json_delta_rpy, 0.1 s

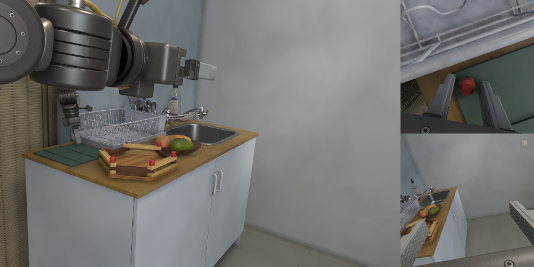R 588 -252 1288, 52 85 -8, 85 -52 0, 110. L 198 732 877, 19 8 -98, 38 -93 0, 33. Base. Camera 568 -764 1311, 13 96 -24, 99 -11 9

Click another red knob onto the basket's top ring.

{"left": {"grip": 0.00}}
